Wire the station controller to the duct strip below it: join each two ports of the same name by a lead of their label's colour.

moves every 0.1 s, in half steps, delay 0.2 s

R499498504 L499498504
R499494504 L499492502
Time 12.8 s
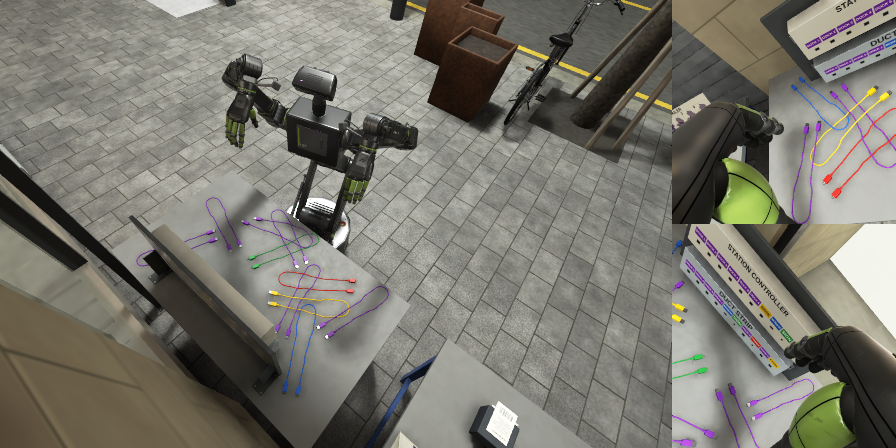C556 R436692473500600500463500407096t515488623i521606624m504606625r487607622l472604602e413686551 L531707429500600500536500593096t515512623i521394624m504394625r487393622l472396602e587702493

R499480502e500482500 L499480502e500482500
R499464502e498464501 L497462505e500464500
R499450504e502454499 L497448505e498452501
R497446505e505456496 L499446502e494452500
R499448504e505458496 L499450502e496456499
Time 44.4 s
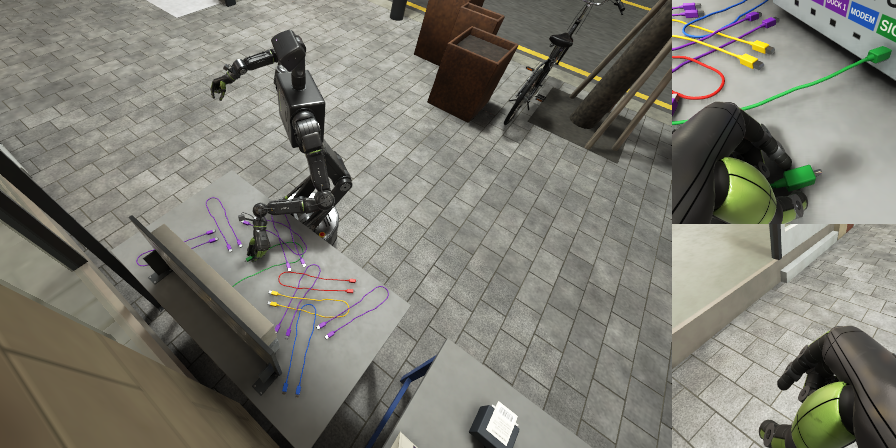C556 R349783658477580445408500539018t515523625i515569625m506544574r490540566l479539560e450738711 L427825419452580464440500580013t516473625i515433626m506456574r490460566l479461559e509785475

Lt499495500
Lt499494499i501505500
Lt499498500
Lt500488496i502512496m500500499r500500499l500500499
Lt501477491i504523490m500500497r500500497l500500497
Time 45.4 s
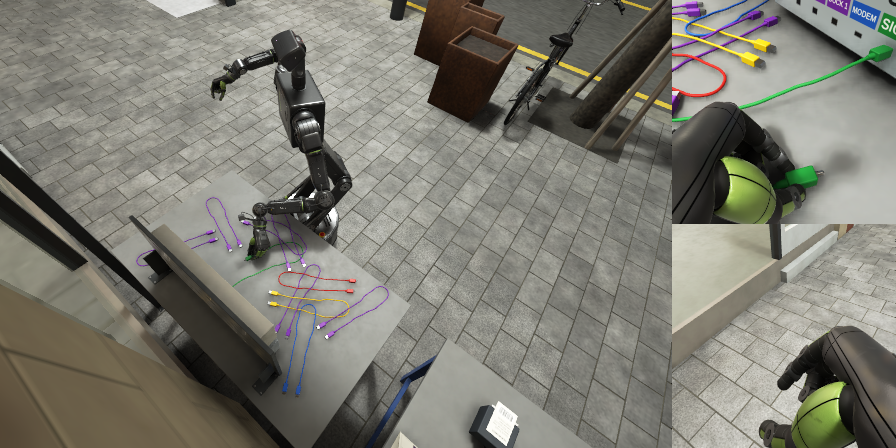C556 R349783658477580445408500539018t515523625i515569625m506544574r490540566l479539560e450738711 L427825420452580464439500580002t517466624i516442625m506456571r490460562l479461556e509786476

Li502514495m500500497r500500497l500500498
L500498500m500500497l500500498
Lt500484495i502516494m500500497r500499497l500499498
L501492498t500486495i502515494m500500497l500499498
L501482498
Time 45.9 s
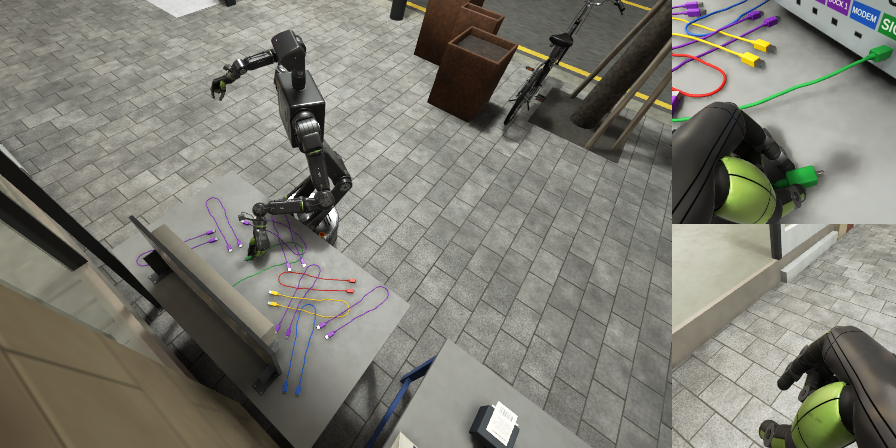C556 R349783658477580445408500539018t515523625i515569625m506544574r490540566l479539560e450738711 L427825420452580464439500580003t516466624i516441626m506456567r490460559l479460553e509786476

L500468500t501485495m500499498r500499499l500499499e501486487
L500458500e502482485
L500450500e500484485
L500452500i502514495r499498499e500486485
L500470500
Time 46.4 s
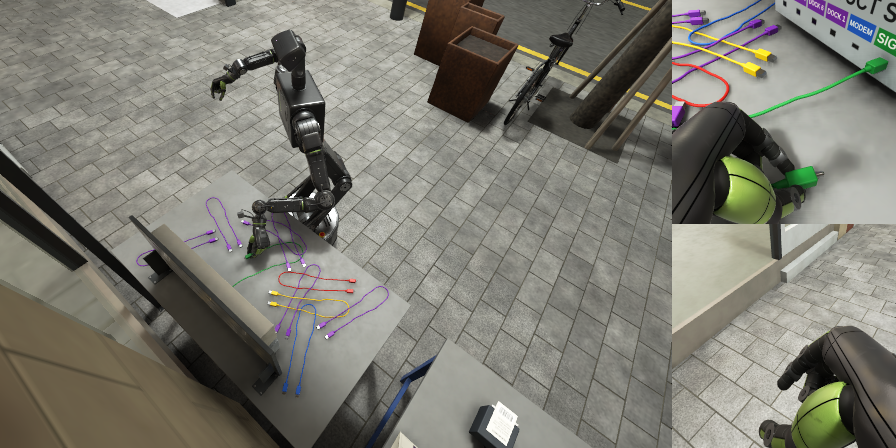C556 R349783658477580445408500539018t515523625i515569625m506544574r490540566l479539560e450738711 L427819420452580463439500580004t516467624i516441625m506455563r490458556l478458551e510783474

L499488498
hold
hold
L485468498
L468434496
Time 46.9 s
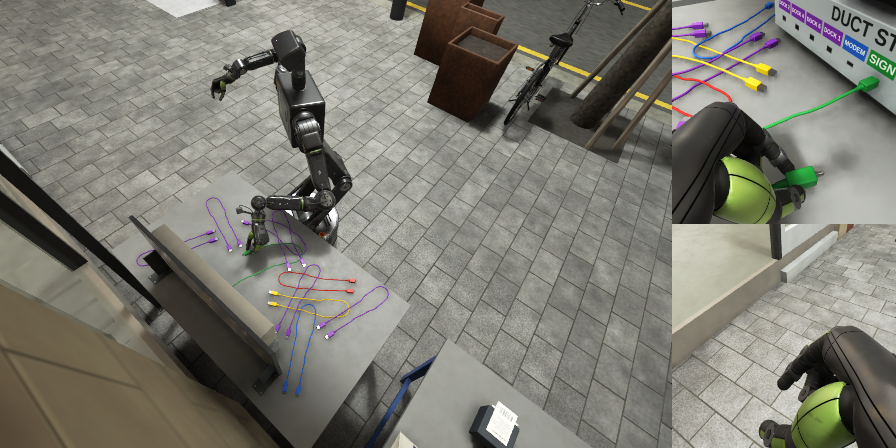C556 R349783658477580445408500539018t515523625i515569625m506544574r490540566l479539560e450738711 L427812420452580464440500580004t516467624i516441625m506455563r490457556l478458551e510781472

L448416493500498500500t502483495i503516495
L435416491502496499500t502485495i502514495e415486471
L428418487502490499500e396484475
L423420484501484498500e379482483
L420426481501482498500e372476494
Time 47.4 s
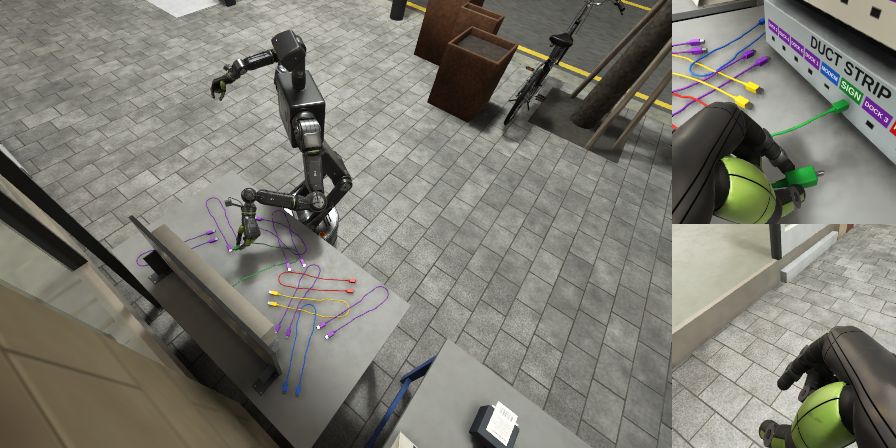C556 R349783658477580445408500539018t515523625i515569625m506544574r490540566l479539560e450738711 L416795418453580462437500578003t516466624i516441626m506455563r490457556l478458551e491778465

L416430475502482499500e373466500
L416442467502484499500e379456504
L421456462500484500500
L439474461500488500500t502482494i503518493
L457492466500492500500t502479493i504521492
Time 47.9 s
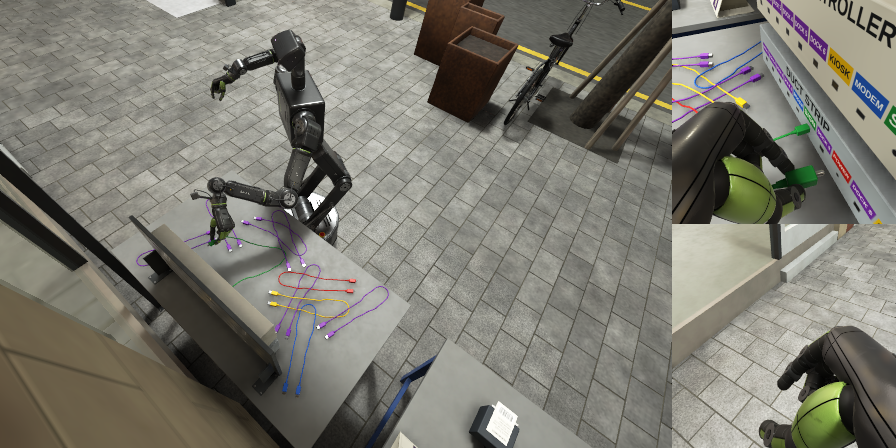C556 R348784658477580445408500539018t515523625i515569625m506544574r490540566l479539560e450738711 L395778410462582457425500566003t516467624i516441626m506455563r490457556l478458551e459769466

L480498479t502476491i504524490
Lt503474489i505526488
Lt503476490i502525488
L504500499t503484495i500517493m500500499l500500499
Lt502486496i502515495
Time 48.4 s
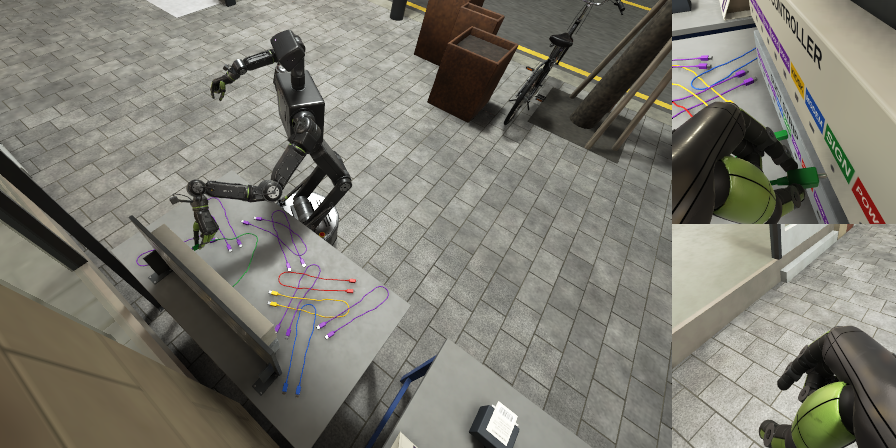C556 R348784658477580445408500539018t515523625i515569625m506544574r490540566l479539560e450738711 L387776404464582455422500562003t516466624i517441626m506455563r490457556l478458551e451764467

hold
hold
hold
L501500496498502501500
L500500492
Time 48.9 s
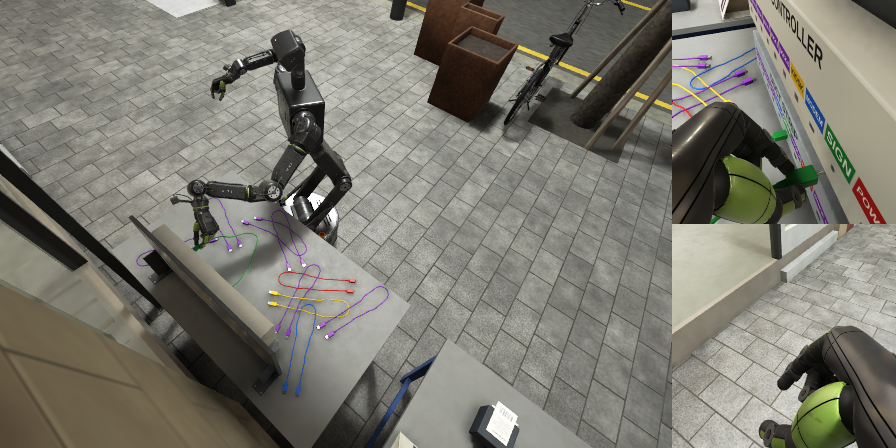C556 R348784658477580445408500539018t515523625i515569625m506544574r490540566l479539560e450738711 L387776404464582455422500562004t517467625i516441626m506455562r490457556l478458550e451764467

L498500492
L497498497501502502500
L499500498
hold
hold
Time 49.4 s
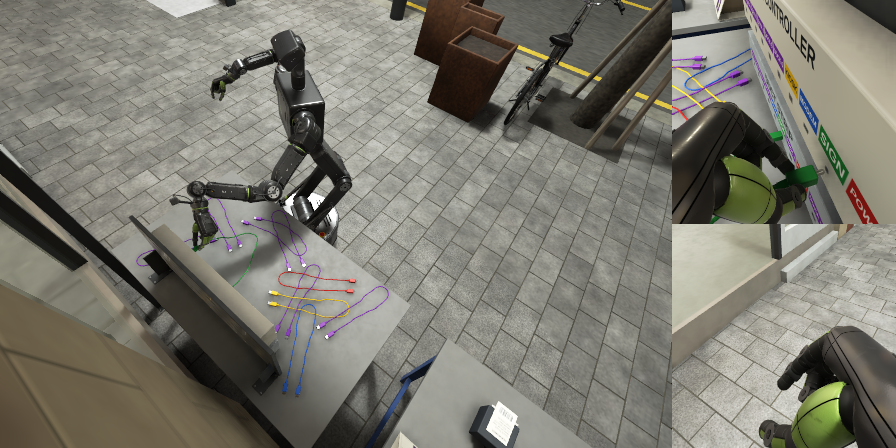C556 R348784658477580445408500539018t515523625i515569625m506544574r490540566l479539560e450738711 L386776403463581455423500564004t517467625i516441626m506455562r490457556l478458550e451764467

hold
hold
hold
L504498501
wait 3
L502496499
L499494498
L497496497500498500500
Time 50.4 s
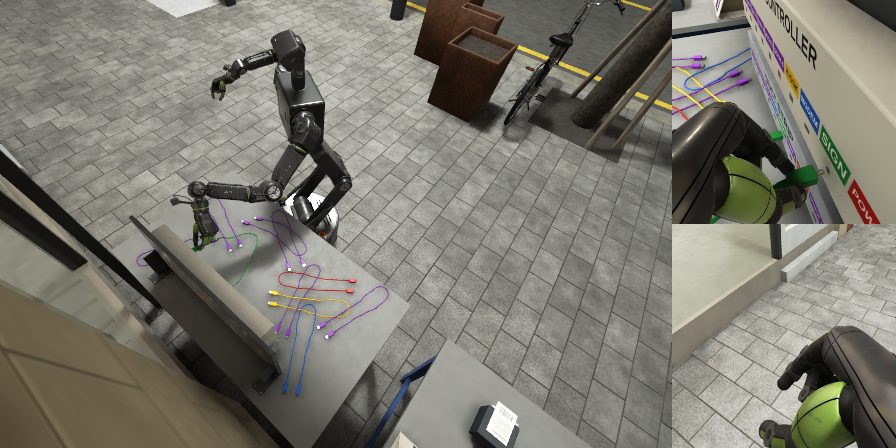C556 R348784658477580445408500539018t515523625i515569625m506544574r490540566l479539560e450738711 L386777403463581455423500564004t517467625i516441626m506455562r490457556l478458550e451764467

L496498495
L496498493502500501500
L496498493
Lt502484494i503517493m500500501l501500501
L497500497t503481493i504520492
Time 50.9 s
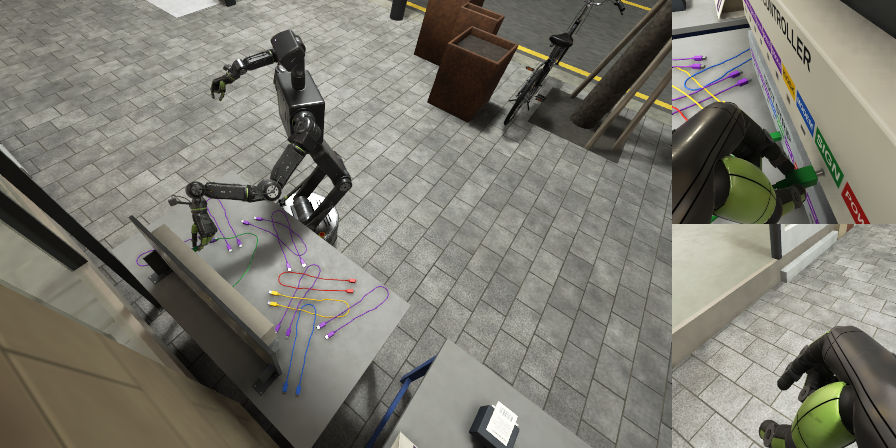C556 R348784658477580445408500539018t515523625i515569625m506544574r490540566l479539560e450738711 L385776402463582455422499563004t516467625i516441626m506455562r490457556l478458550e449763468

Lt503478492i504523490
Lt503475490i504525488
Lt503473489i503529486
Lt504470487i503531484
Li504531484
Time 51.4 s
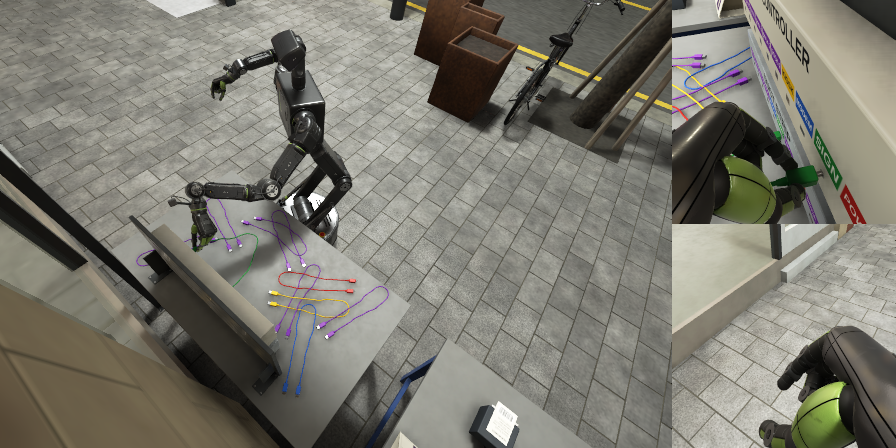C556 R349784658477580444408500539018t515523625i515569625m506544574r490540566l479539560e450738711 L385776401463582456422499563003t517466624i520441626m506455563r490456556l478458551e449763468

Li506530485
hold
hold
L501502498506500515500
L501502496514500527500
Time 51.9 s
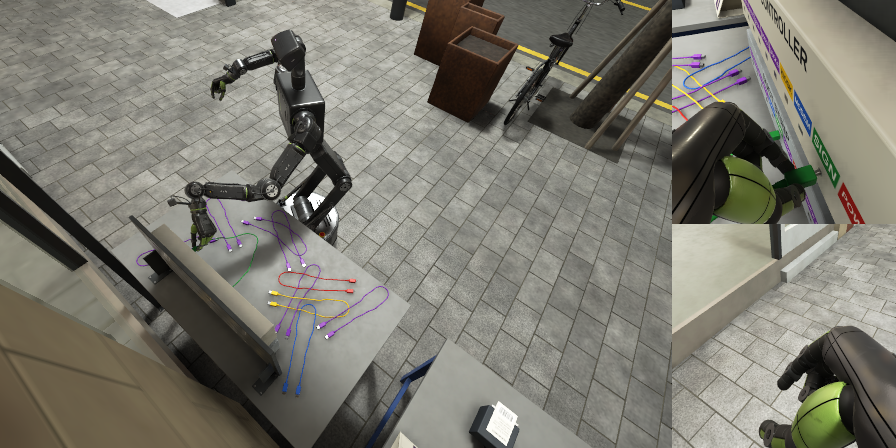C556 R348784658477580444408500539018t515523625i515569625m506544574r490540566l479539560e450738711 L385776402463582456422499563003t516466624i516442625m506455563r490456556l478458551e448763468

L502502493519500532500
L500500494518502528500
L497500497504502507500
L493498498488500485500
L489498499479500475500
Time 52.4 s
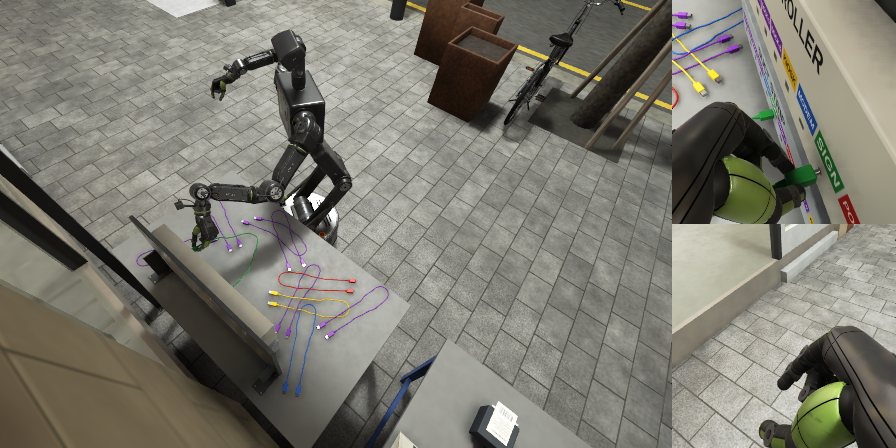C556 R349783658477580444408500539018t515523625i515569625m506544574r490540566l479539560e450738711 L385776401447577465425476561003t517466624i516442625m506455563r490456556l478458551e452765467

L487498499477500475500
L489500497479500475500
L491500496482500480500
L492500494495502497500
L493502491508502512500
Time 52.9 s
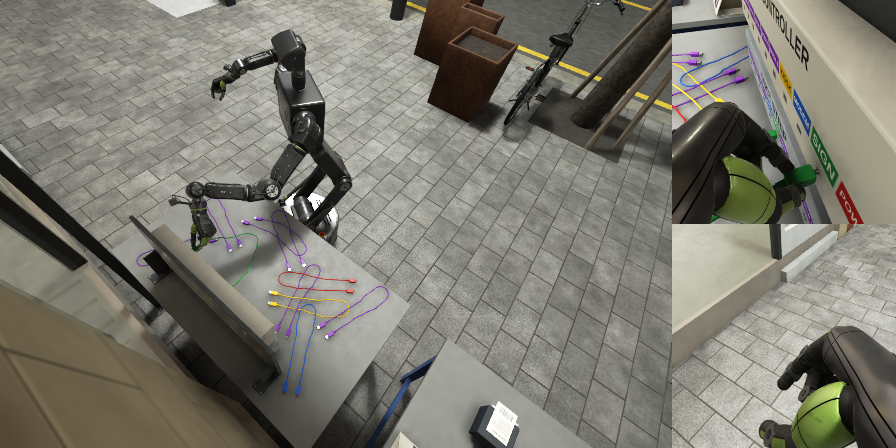C556 R349784658477580444408500539018t515523625i515569625m506544574r490540566l479539560e450738711 L384776402463580452422501562003t517466624i516441625m506455563r490456556l478458551e448764469

L495502491509502512500
hold
hold
hold
L491504490500502506500
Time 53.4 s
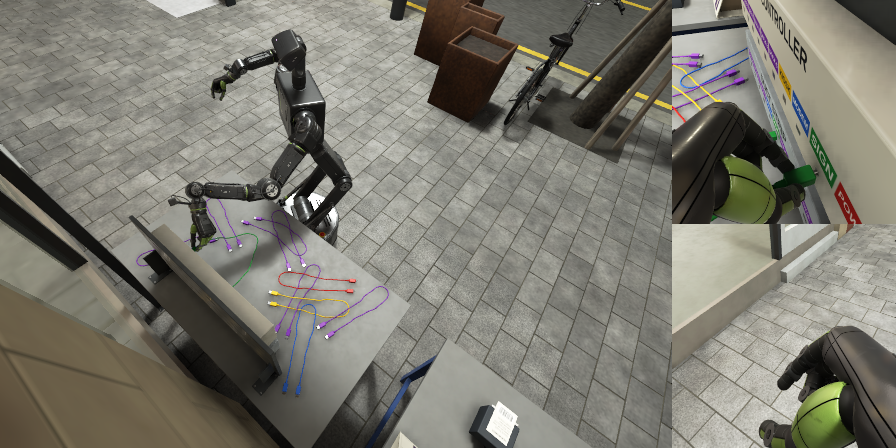C556 R349783658477580444408500539018t515523625i515569625m506544574r490540566l479539560e450738711 L384776401462580453422499563003t516466624i516441625m506455563r490456556l478458551e448763469

L488506487498502509500e503498497
L488504487e503496497
L489502489499502504500
L489504489t507470487
hold
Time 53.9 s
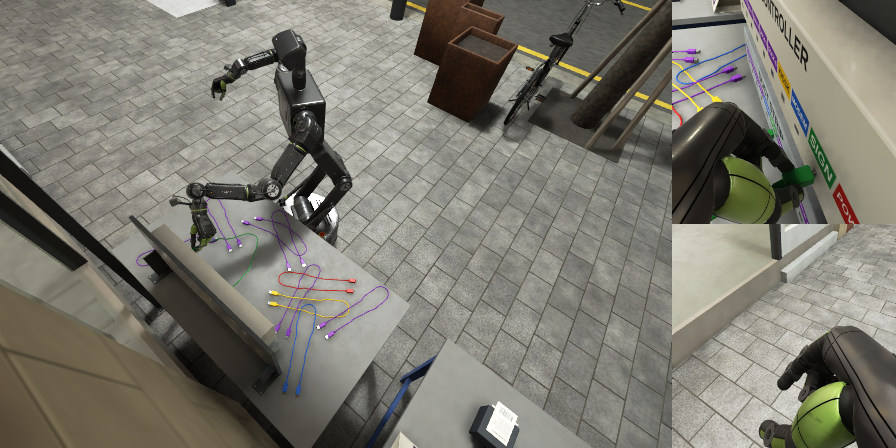C556 R349783659477580444408500539018t515523625i515569625m506544574r490540566l479539560e450738711 L384776401459578453422497563002t515466624i516441626m506455563r490456556l478458551e449763468

Lt504470486
hold
L489502489501502502500
L486500485504502501500
L484500488506502500500
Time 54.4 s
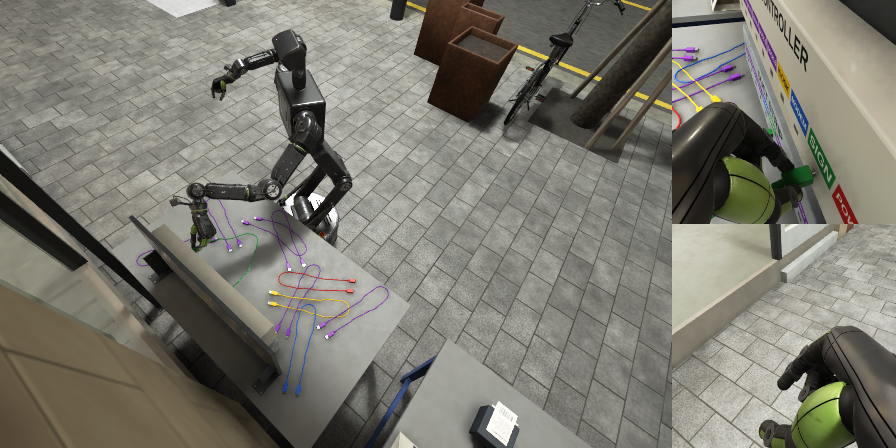C556 R349783658477580444408500539018t515523625i515569625m506544574r490540566l479539560e450738711 L384777401459578453422496563002t513465624i516440626m506455563r490456556l478458551e449763468

L487502491
Lt507472488
hold
hold
L488504493499502502500
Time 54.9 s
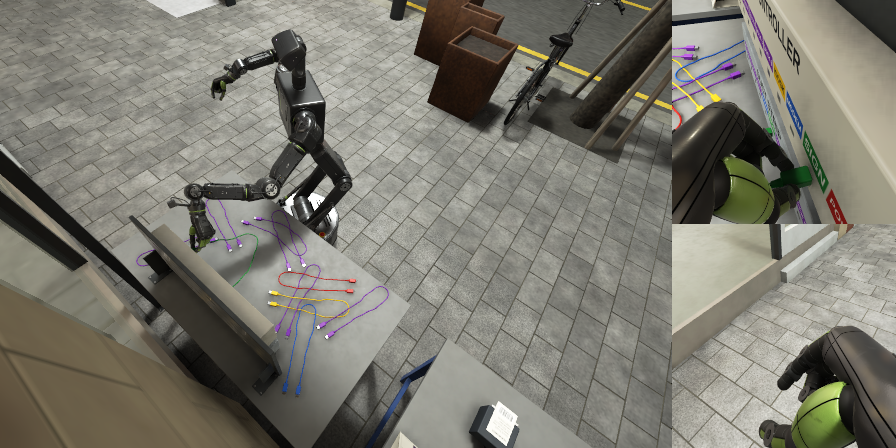C556 R349783658477580444408500539018t515523625i515569625m506544574r490540566l479539560e450738711 L383776400459580456422495562002t512464624i515440626m506455563r490456556l478458551e447762468

L483506490499502504500
L483506490500502506500
L485506490501502504500
hold
hold
L487506491t507473488i506530485
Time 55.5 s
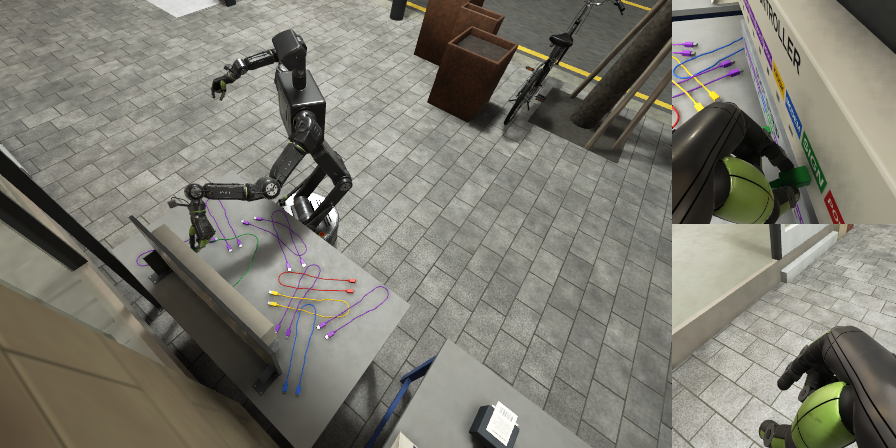C556 R349783659477580444408500539018t515523625i515569625m506544574r490540566l479539560e450738711 L383776399458579455422493562002t511464623i515440626m506455563r490456556l478458551e447762468

L495502495t503486496i502515495
L502498499t500501500i500500501
L502498499t500503500i500498500
L502496501t500504500i500497500
L514484515t502511500i500491498m500501503r500502502l500501502
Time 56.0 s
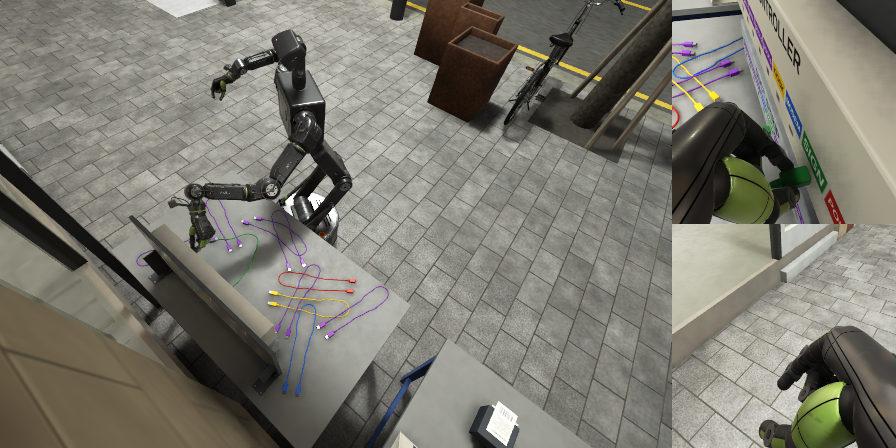C556 R348783658477580445408500539018t515523625i515569625m506544574r490540566l479539560e450738711 L383776400457579456422493563004t511465624i515438627m506455563r490456556l478458551e448762468

L529468529t503510500i500491498m500502504r500501503l500501503
L544460546t503507501i500493499m500501507r500502507l501502506
L551462557i500499500m500501507r500500504l500501504
L548474553m500500506r500501503l500500503
L537482546500500500500t501500500m500500504r500500502l500500502e514532513
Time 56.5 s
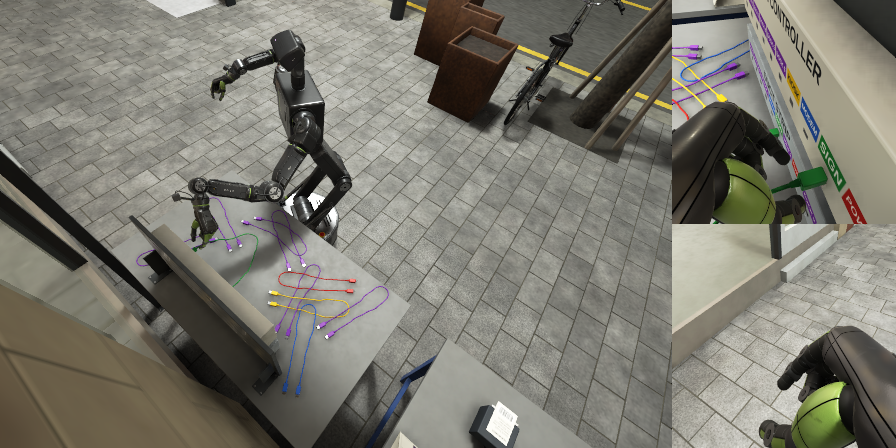C556 R348784658477580445408500539018t515523625i515569625m506544574r490540566l479539560e450738711 L389770407457579456423493563019t514476624i515428625m506457569r490458561l478460555e455766466

L533488545e475564559
L537492546r500500502e451580592
L542498547r500500502l501500501e453568594
L531500531e471538562
L516500512r500501501l501500501e488514526
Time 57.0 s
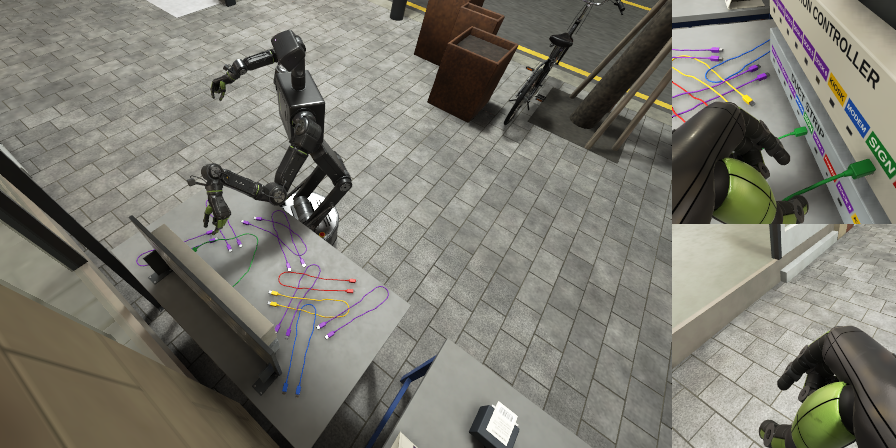C556 R348784658477580445408500539018t515523625i515569625m506544574r490540566l479539560e450738711 L398766419456578456423492564018t515476624i515429625m507457574r490459564l478460558e452778476

Lr500501501l500501501
L503500497502500499500
hold
hold
B500506500
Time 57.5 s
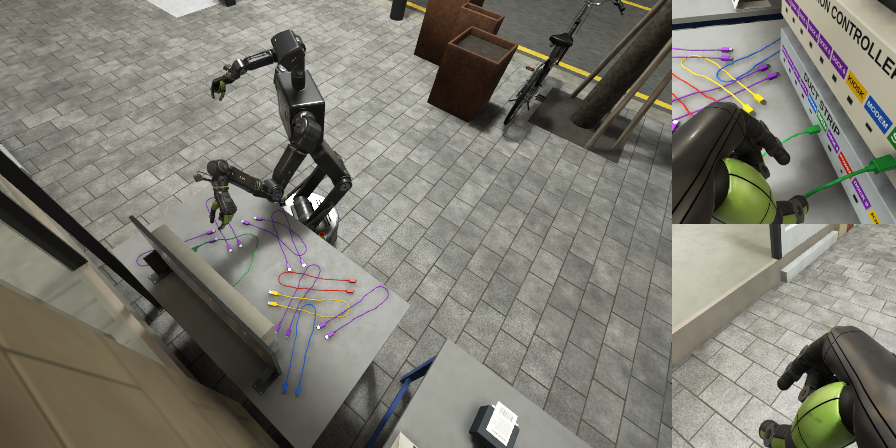C556 R348784658477580445408500539018t515523625i515569625m506544574r490540566l479539560e450738711 L402766423457579456423493563018t515476624i515429625m507457574r490460566l478461559e449783484

B501519502
B501534503
B502546504
B502553504
B502553504
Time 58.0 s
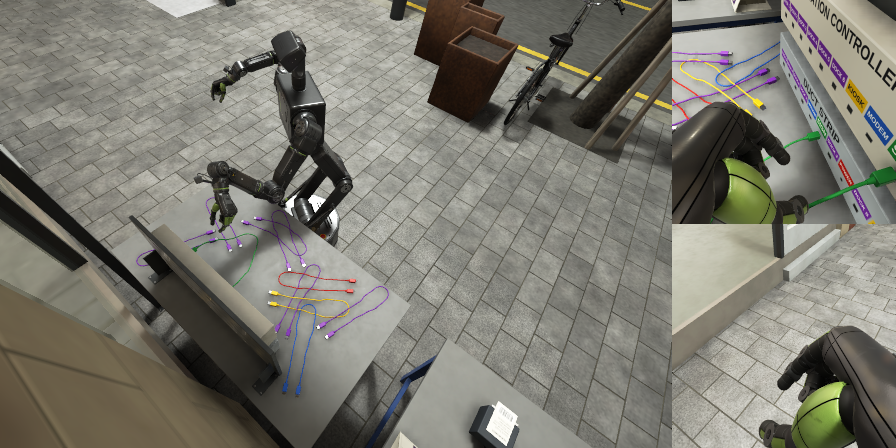C556 R350784652477580444408501538018t515523625i515569625m506544574r490540566l479539560e451738704 L404765417457578455422493563018t515476624i515429625m507457574r490460566l478461560e452783477

B502547504
L497492513 B502536503
B501521502
hold
hold
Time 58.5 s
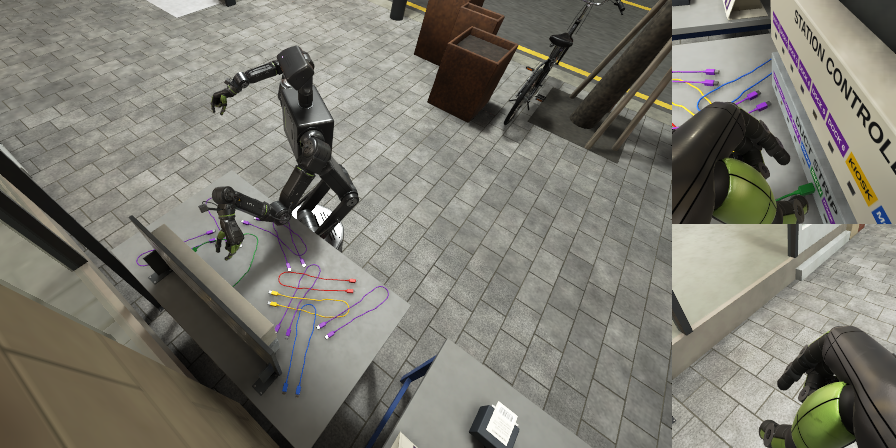C556 R357783622478580445407500537018t515523625i515569625m506544574r490540566l479539560e458738677 L415767387457579456422492562018t515476624i515429625m507457574r490460566l478461560e461783450

hold
hold
hold
hold
hold
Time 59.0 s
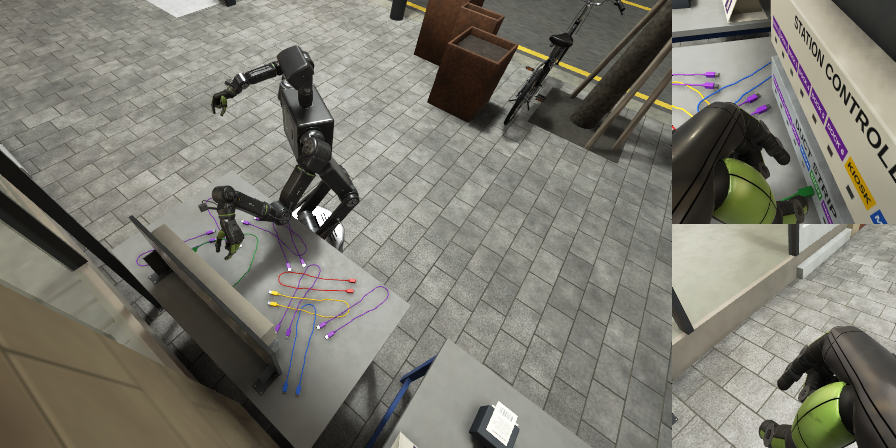C556 R357784623478580444407500537018t515523625i515569625m506544574r490540566l479539560e457738678 L415765389458579455422493562018t515476624i515429625m507457574r490460566l478461560e461783451

hold
hold
hold
L530516488500514500500e522524511
L557534474500530500500e544546523
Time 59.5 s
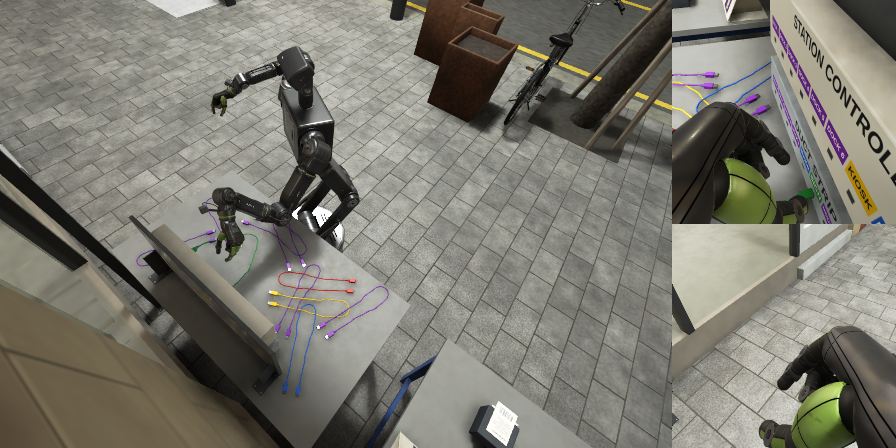C556 R357784622478580444407500537018t515523625i515569625m506544574r490540566l479539560e457738678 L415766388458579455421493561018t515476624i515429625m507457574r490460566l478461560e461783450

L572544466499536498500e559554525
L573542465498538499500e573546515
L572544468498538499500
L570544468498538501500
L570546468498536501500
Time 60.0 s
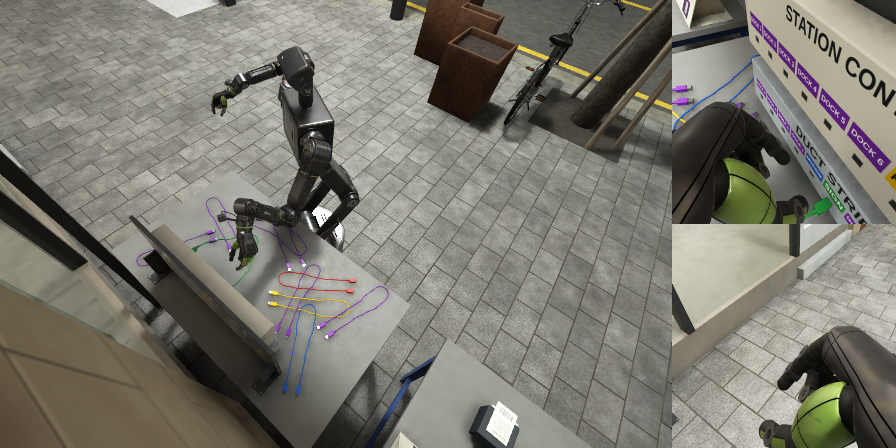C556 R357784623478580444407500537018t515523625i515569625m506544574r490540566l479539560e458738678 L428774383449579466439494579018t515476624i515429625m507457574r490460566l478461560e473793455

L568546469498536499500
L568548467498538499500
L566550467498538501500e592504502
L564552470498538501500e591498500
L560554471498538501500e577494500
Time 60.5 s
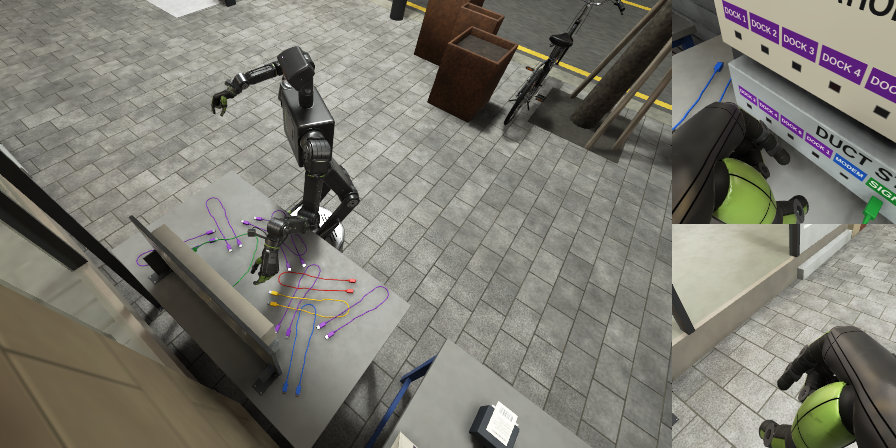C556 R357784623478580444407500537018t515523625i515569625m506544574r490540566l479539560e457738678 L447788374441580486473497596018t515476624i515429625m507457574r490460566l478461560e500799456

L557556472498538501500
L555558473496538501500
L549562476496536501500
L542566478496530501500
L525566487498518501500
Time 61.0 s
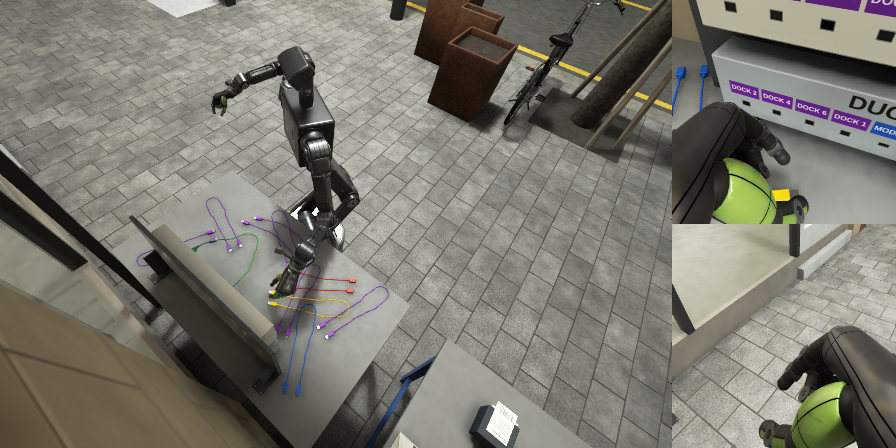C556 R357783622478580444407500537018t515523625i515569625m506544574r490540566l479539560e457738678 L462803367440580506508499600018t515476624i515429625m507457574r490460566l478461560e517796455

L511558493
L500536500
L498510501
L498500501500500500500
L500498500
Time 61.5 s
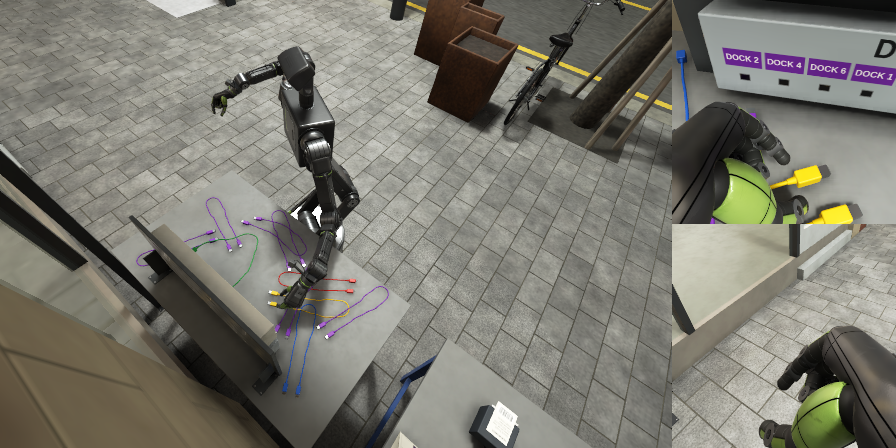C556 R357783622478580444407500537018t515523625i515569625m506544574r490540566l479539560e457738678 L467817365441580512520500598018t515476624i515429625m507457574r490460566l478461560e518796455

hold
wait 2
L498500501
L496500501
hold
hold
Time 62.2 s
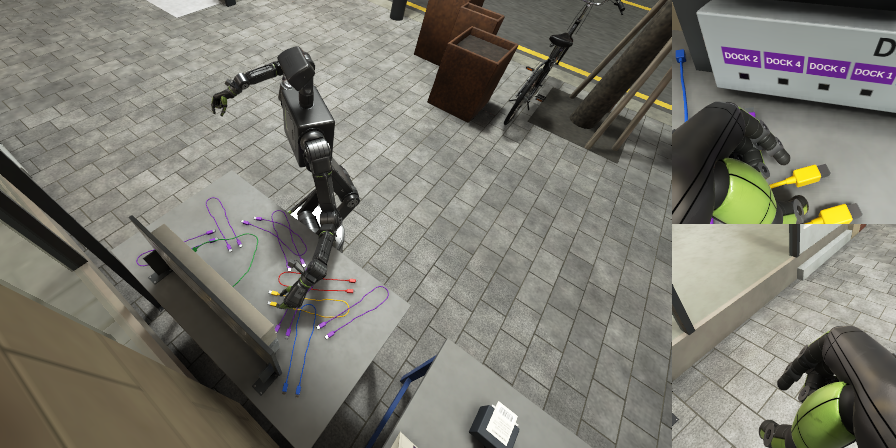C556 R357783622478580444407500537018t515523625i515569625m506544574r490540566l479539560e457738678 L467817365441580512520500598018t515476624i515429625m507457574r490460566l478461560e518796455

hold
L485506492t500496500i500504500
L473514485500498500500
L475524486t500499500i500501500
L488530495t501491498i501508498m500500499r500500499l501500499
L498528501t500499500i499500500m500500501r500500501l501500500
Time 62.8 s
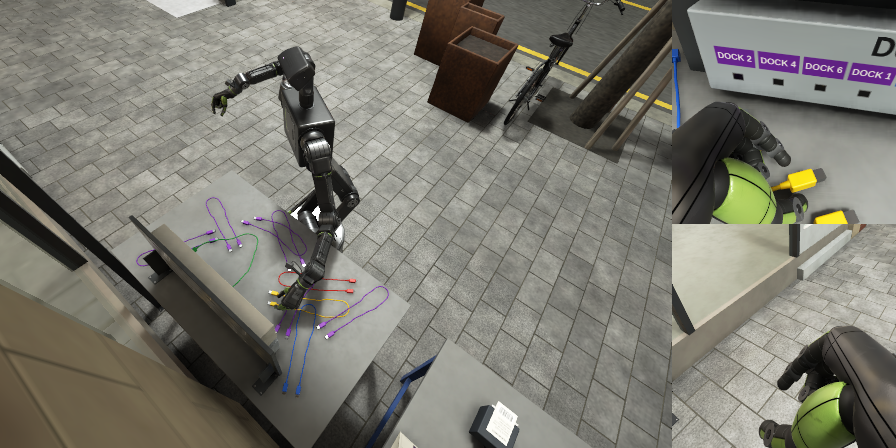C556 R358783622478580444407500537018t515523625i515569625m506544574r490540566l479539560e457738678 L463819363440580511519500598013t515473624i515432625m507457574r490460566l478461560e515795453

L501518502t501491498i501509498m500500499r500500499l501500499
L500508500t501485496i502515496m500500497r500500497l500500498
L500502500t500503501i500498501m500499501r500500501l500500501
Lt499507502i499494502r500500501l500500501
Lt499508501i499493501m500500502r500500502
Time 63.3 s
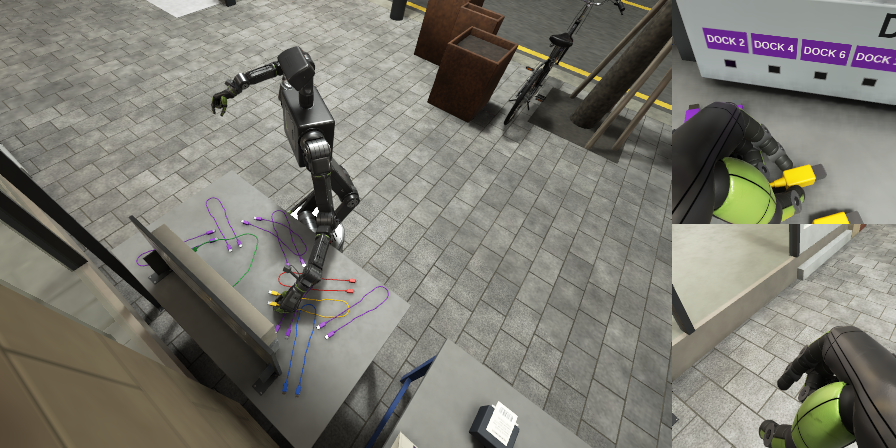C556 R358783622478580444407500537018t515523625i515569625m506544574r490540566l479539560e457738678 L462824362440580511519500598003t516466623i516439624m507457572r490460564l479461558e514796454

Lt499507501
Lt499496500i500504500
Li500504500
Li500505500
Lt499494500i500505500
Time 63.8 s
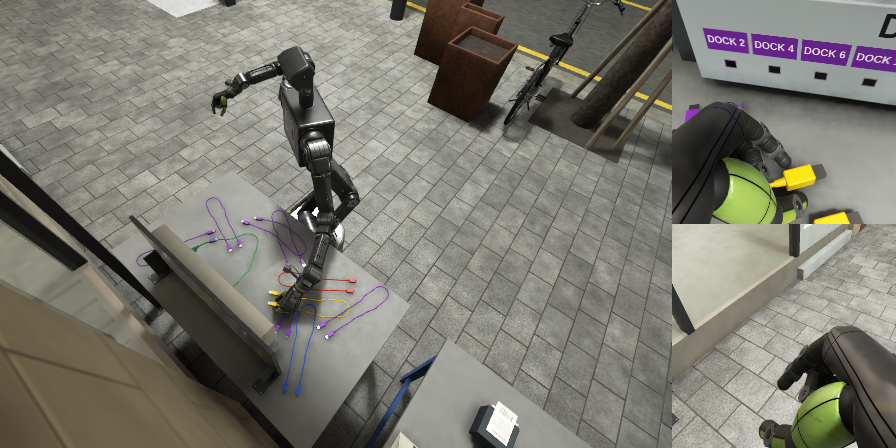C556 R357783623478580444407500537018t515523625i515569625m506544574r490540566l479539560e457738678 L463824363440580511519500598011t516472625i515435626m507457574r490460566l479461559e514796454

Lt499495500i500505500
Lt499495500i500505500
Lt500489496i502511496r500500499l500500499
Lt502478491i504521491m500500497r500500497l501500498
Lt503469485i506529485l501500497
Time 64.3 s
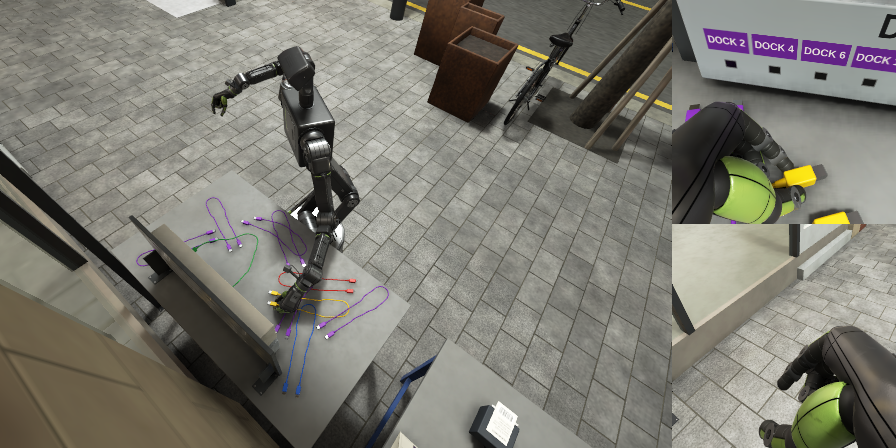C556 R357783623478580444407500537018t515523625i515569625m506544574r490540566l479539560e457738678 L463824363440580511519500598004t516467625i515439626m507457574r490460566l479461559e514796454

Lm500500497r500500497
Lt502477491i504522491m500500497r500500497l501499497
Lt501482493i503518493m500500497
Lt500486495i500514495m500500497r500500497l500500498
Lt501483494i497517493m500500497r500499497l500500498
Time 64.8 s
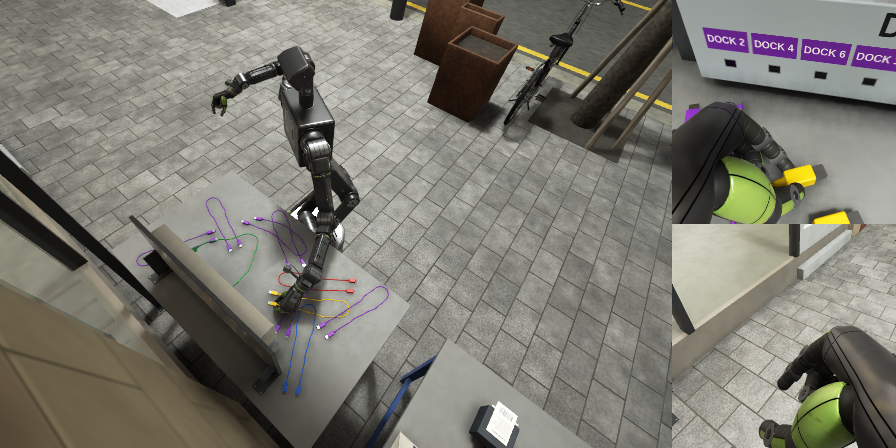C556 R357783623478580444407500537018t515523625i515569625m506544574r490540566l479539560e457738678 L463824363441580511519500598001t516465624i521441626m507457570r490460562l479461556e514796454

L500498500t502485495i501516494m500500497l500500498
L500492500t502483494i503517494m500500497r500499497l500499498
L499482498t502486495i502514495m500500497l500499498
L499468498m500499498r500499498
L501456498l500499499
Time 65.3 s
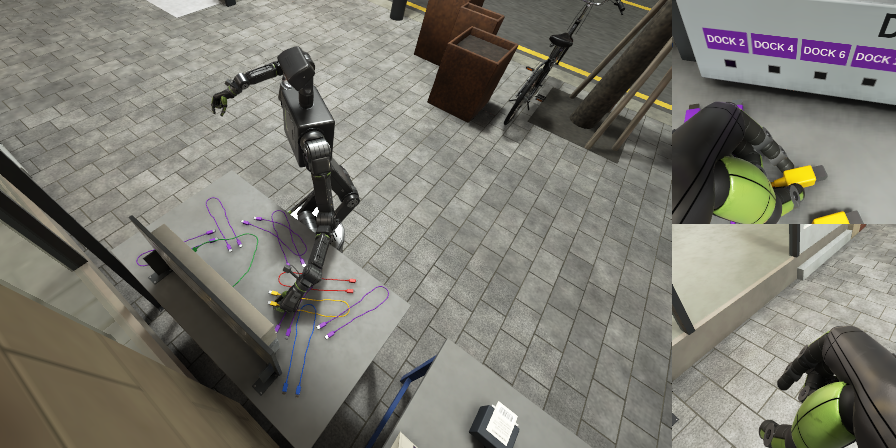C556 R357783622478580444407500537018t515523625i515569625m506544574r490540566l479539560e457738678 L462824363441580511519500598002t516465624i516440625m507456565r490459558l479460553e514796454

L502450499m500499499r499499499
L500450500
L498468501
hold
hold
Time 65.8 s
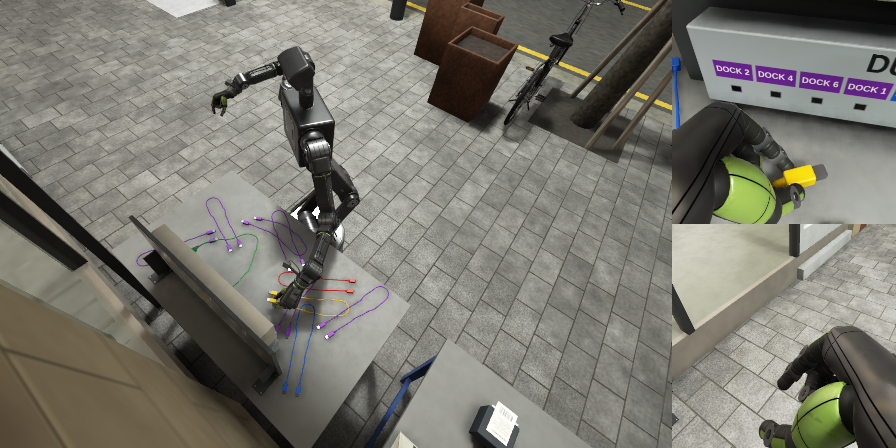C556 R357783622478580444407500537018t515523625i515569625m506544574r490540566l479539560e457738678 L463812363441580511519500598003t516466624i516440625m507455563r490458556l478459551e516794452

L501460504
L499422513
L493400527t502484495i503516494r500499500l500499500
L484400542t502481494i503519493
L474406555t503478492i504522491
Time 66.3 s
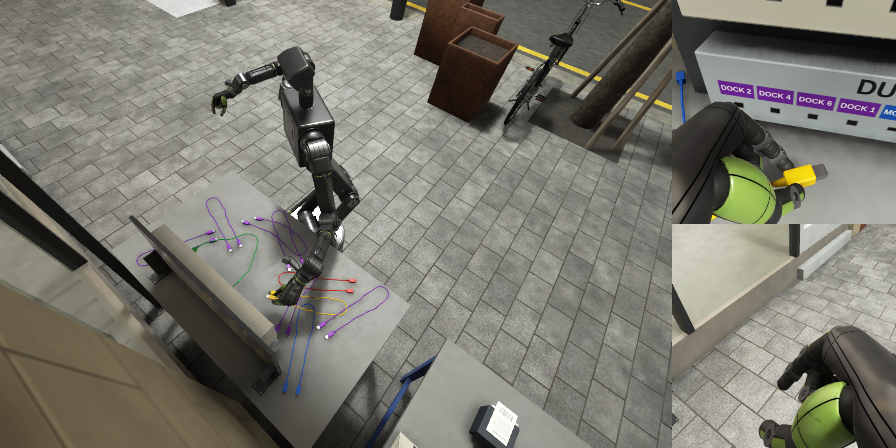C556 R357783622478580444407500537018t515523625i515569625m506544574r490540566l479539560e457738678 L462802365440580511519500598003t516466624i516440625m507455563r490458556l478459551e517793450

L462418566t503475490i504524489
L451436578t503473488i503527487
L444452582502500499500t505470486i500530484
L437466588502494499500t507470486i504529485
L433476589500486500500i505529486
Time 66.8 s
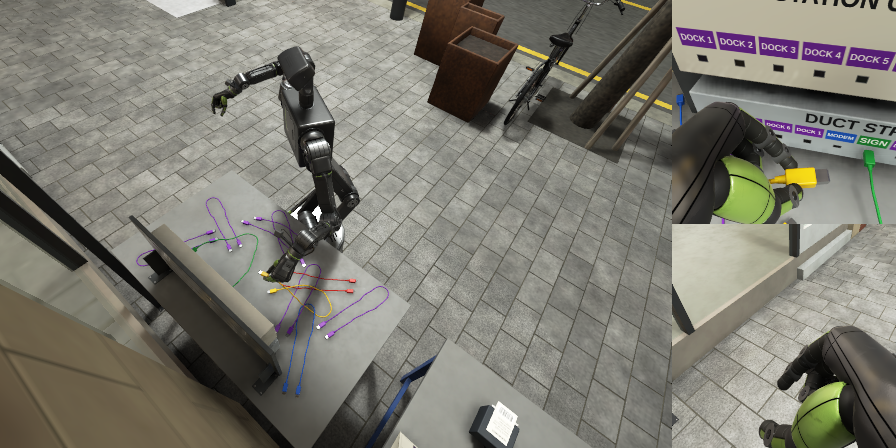C556 R357783622478580444407500537018t515523625i515569625m506544574r490540566l479539560e457738678 L454782380441580511518501598002t514465624i518440625m507455563r490457556l478458551e517792450

L427488590500478500500
L427496589501474498500
L423506590501472498500
L422512586500470500500t502471487
L421518582500470500500
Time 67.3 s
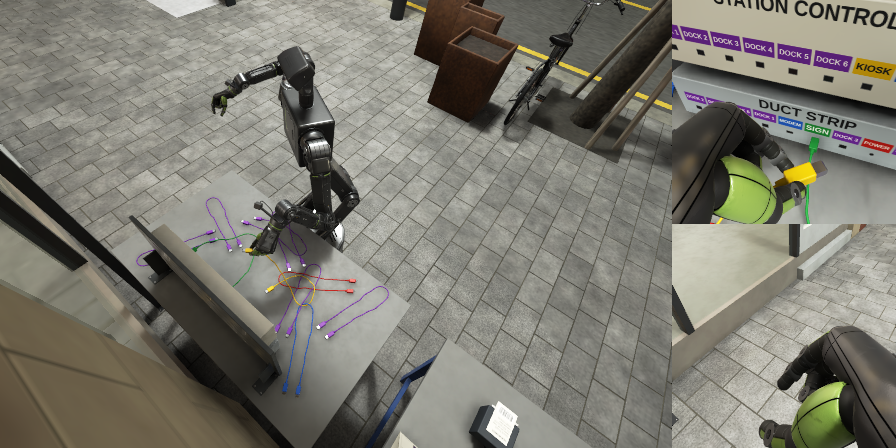C556 R357783623478580444407500537018t515523625i515569625m506544574r490540566l479539560e457738678 L436777403440580502503500600002t518464624i516440625m507455563r490457556l478458551e509797454

L420524580500470500500
L417530575499470498500
L416534571501470498500t501474489i505527488
L414540565502472499500t500482493i503519492m500499499r500499499l500500499e410508566
L413544559500472500500t499487496i502514495e418502570
